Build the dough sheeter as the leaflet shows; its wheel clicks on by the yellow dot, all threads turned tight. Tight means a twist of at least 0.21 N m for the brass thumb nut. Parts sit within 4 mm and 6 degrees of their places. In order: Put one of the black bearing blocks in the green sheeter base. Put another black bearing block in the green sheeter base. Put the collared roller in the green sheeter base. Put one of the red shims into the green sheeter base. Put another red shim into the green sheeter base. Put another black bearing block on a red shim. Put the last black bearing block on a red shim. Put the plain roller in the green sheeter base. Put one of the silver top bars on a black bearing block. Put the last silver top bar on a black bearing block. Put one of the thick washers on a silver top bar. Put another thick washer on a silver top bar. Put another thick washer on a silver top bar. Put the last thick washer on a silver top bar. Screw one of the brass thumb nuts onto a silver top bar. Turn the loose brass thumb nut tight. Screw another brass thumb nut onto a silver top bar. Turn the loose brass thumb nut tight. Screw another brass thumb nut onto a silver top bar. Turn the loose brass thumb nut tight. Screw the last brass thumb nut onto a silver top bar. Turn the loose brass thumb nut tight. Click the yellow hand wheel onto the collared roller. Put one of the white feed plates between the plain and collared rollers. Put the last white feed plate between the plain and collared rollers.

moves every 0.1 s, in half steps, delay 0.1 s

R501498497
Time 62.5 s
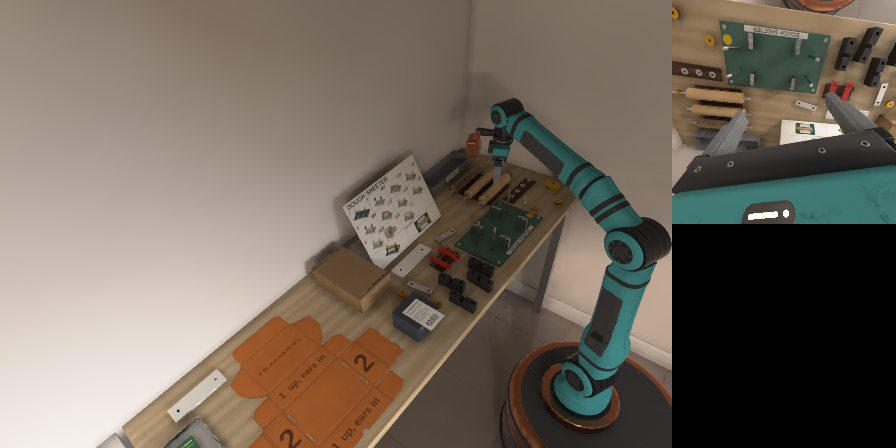C540 R619741581500600500457500410110

E509500
E532500
E565500
E599500
E624500
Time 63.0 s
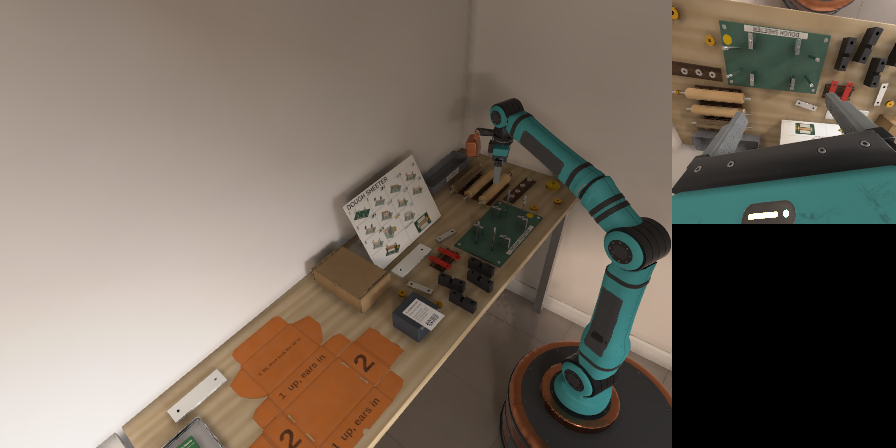C540 R619741581500600500457500410110

E637500
E636500
E620500
E590500
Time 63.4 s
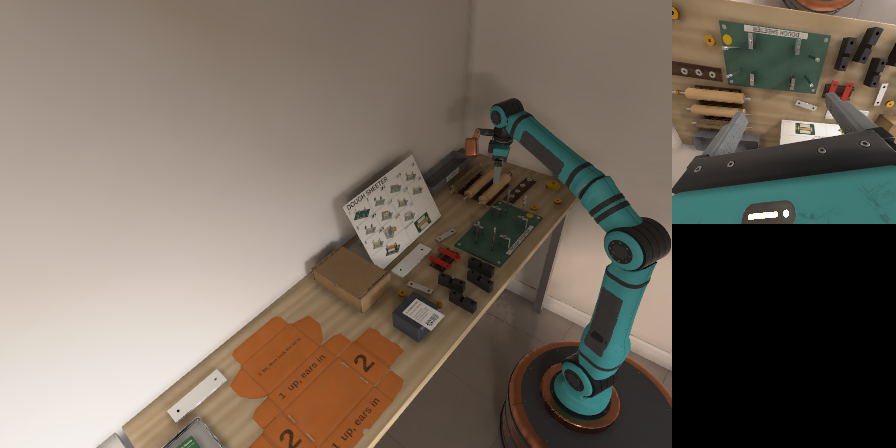C540 R619741581500600500457500410110

E554500
hold
hold
hold
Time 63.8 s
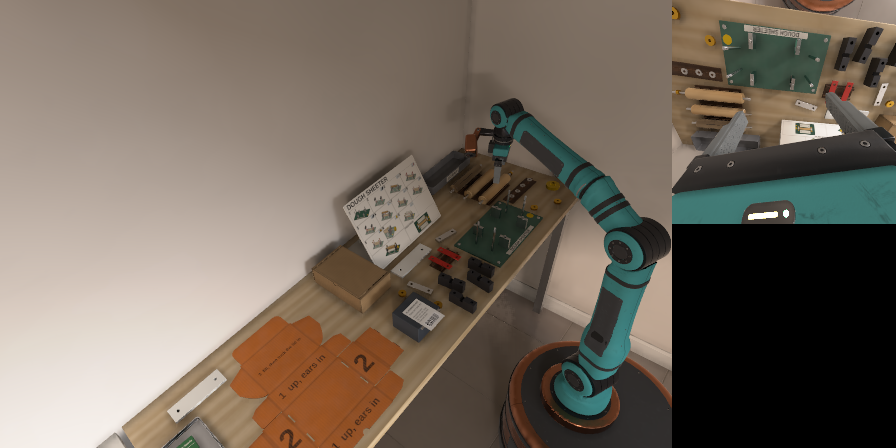C540 R619741581500600500457500410110

hold
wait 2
E497501
E481505
E452513
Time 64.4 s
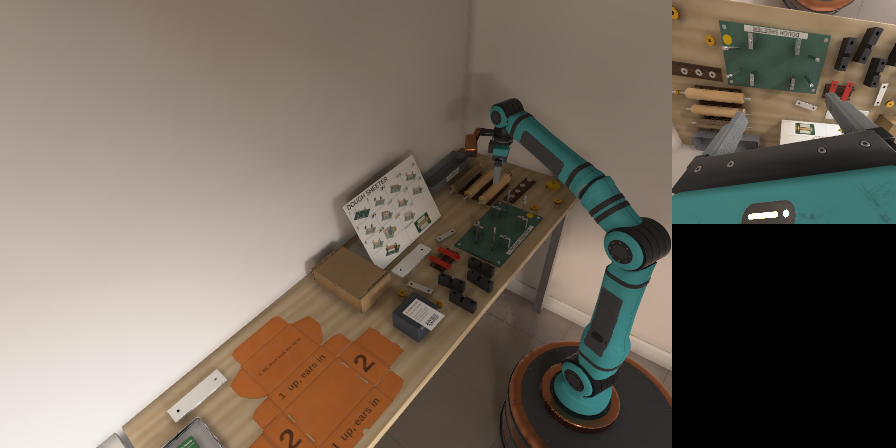C540 R619741581500600500457500410110

E417522
E386530
E367535
E362537
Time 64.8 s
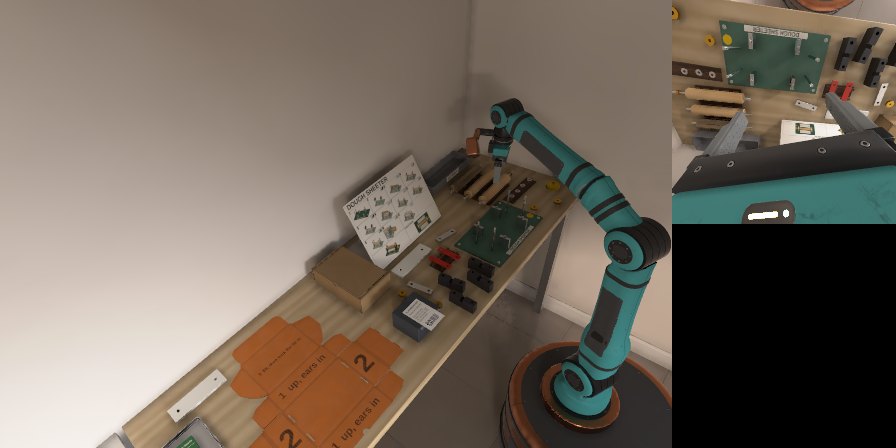C540 R619741581500600500457500410110

E372535
E396528
E431518
hold
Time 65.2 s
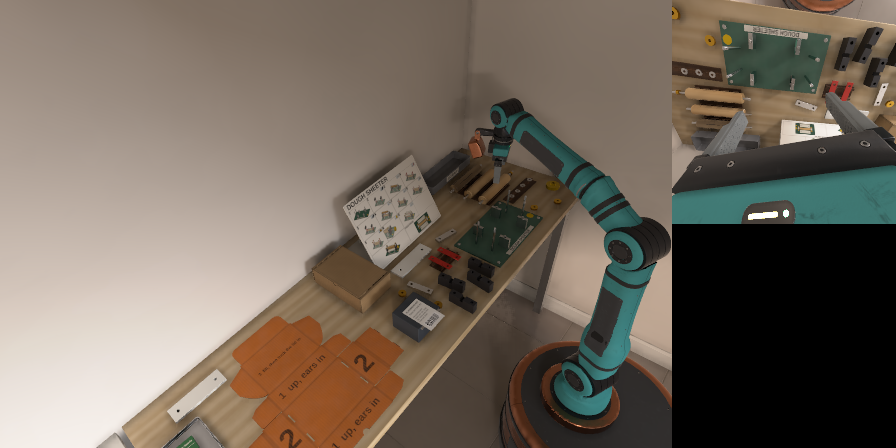C540 R619741581500600500457500410110

hold
hold
hold
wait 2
R503480501504506503460
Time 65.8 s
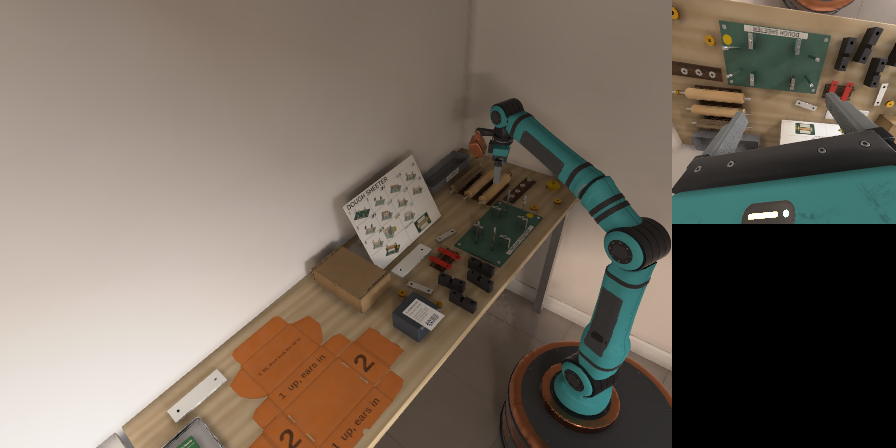C540 R619741581500600500457500410110

R503460505507514505460
R504426513513530514460
R507402521519546519460
R508386526524556525469
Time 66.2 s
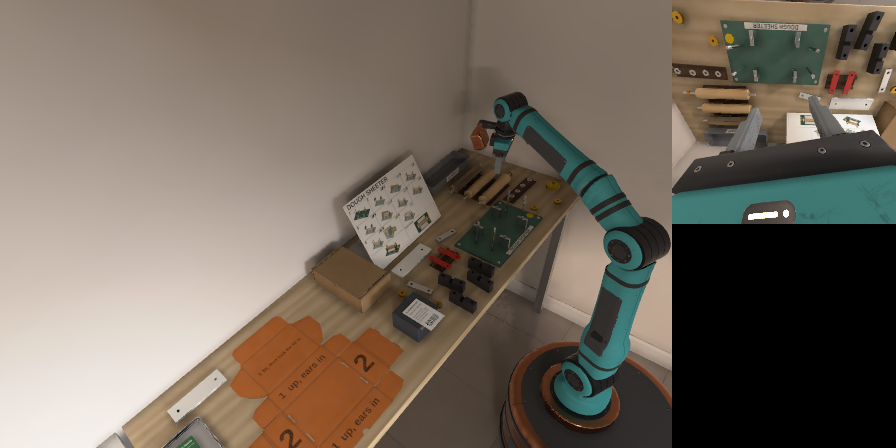C540 R619733583496600505447502415056

R506384527522558529500
R505402522516546523500
R504428516510532516500
R502460507506516508500
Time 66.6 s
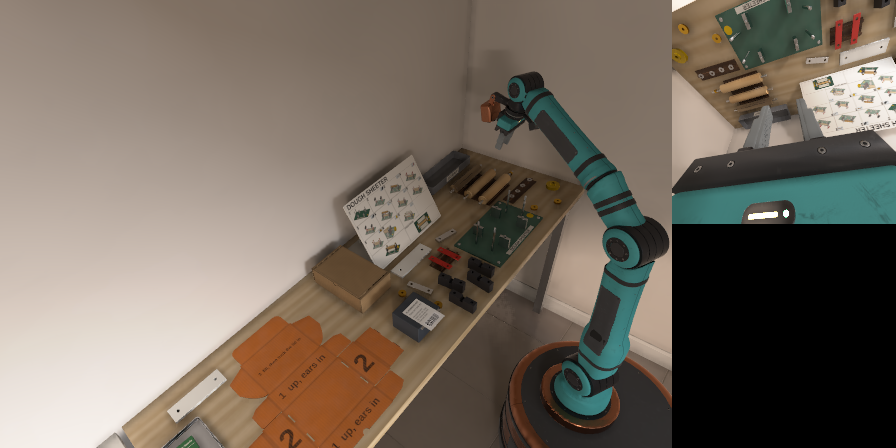C540 R620715588485597519423501436035

R503480500
R502492497
hold
hold
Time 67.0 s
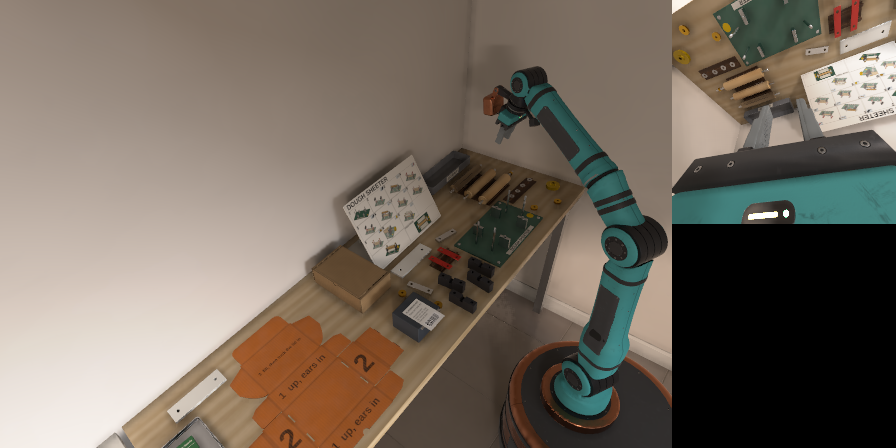C540 R620711589483596522420500440035

hold
hold
R501496496
R502496494
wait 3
R496512485
R492532471498498499500
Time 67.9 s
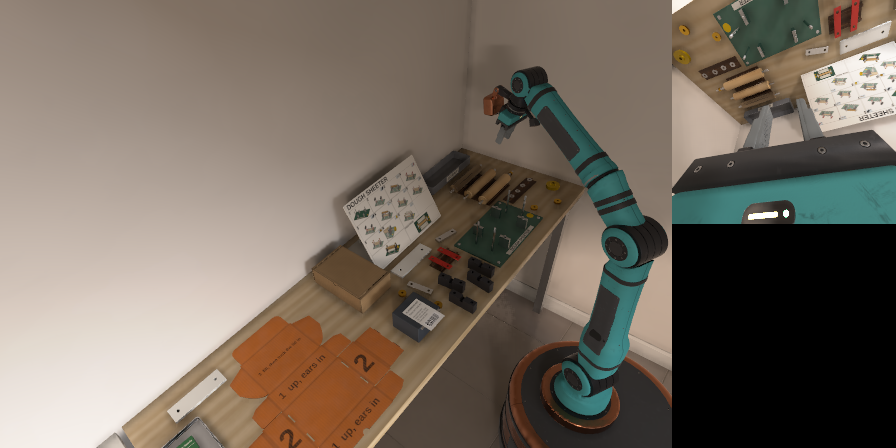C540 R620711588483596522420500440035

R480560450497498498500
R474584435496496495500
R468602423495496494500
R468608417493494492500
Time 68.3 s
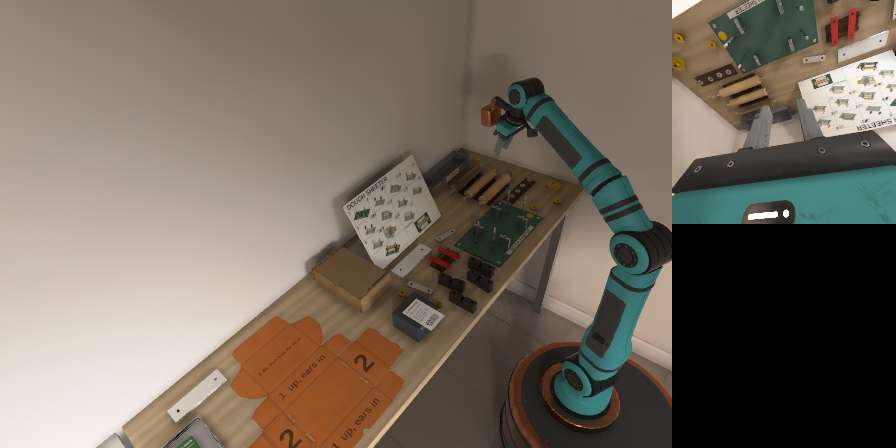C540 R617721582485597521421500439035

R467610416491494493500
R466612417491492493500
R466612415489492491500
R467612415489492491500
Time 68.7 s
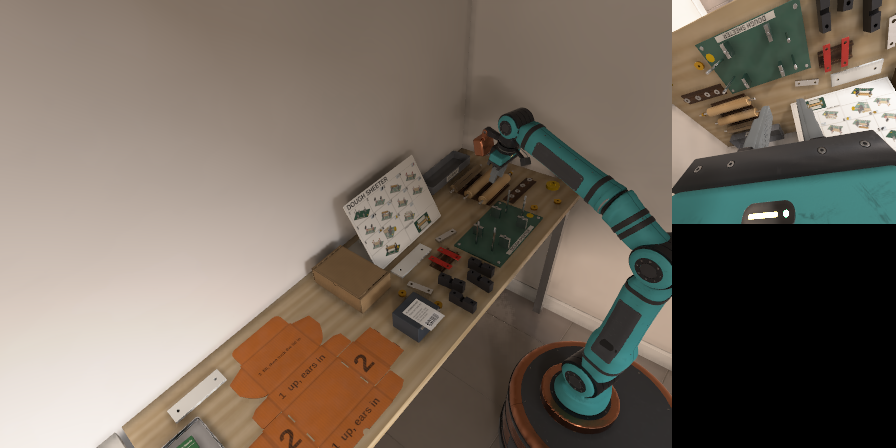C540 R611740568489598515423501436035

R466610416489494491500
R468610419488494492500
R467610417490494494500
R468612419490492493500
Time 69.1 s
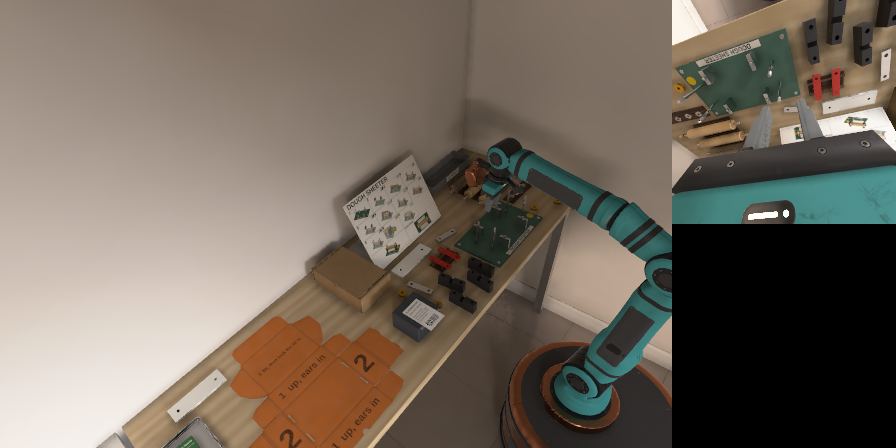C540 R605761553494599509426502433035

R469614422490494493500
R471618429491494495500
R477622441493496496500
R483620455494496497500
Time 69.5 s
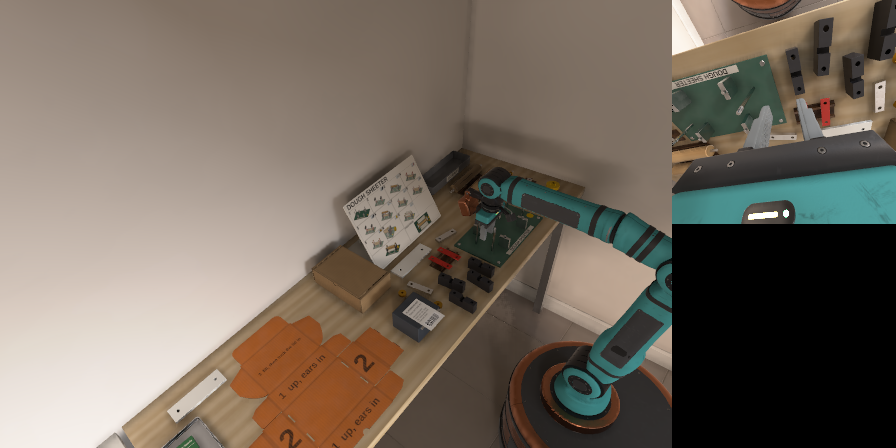C540 R599781540498600503429501430035

R489602472
R496574484497498500500
R499540493
R503516497
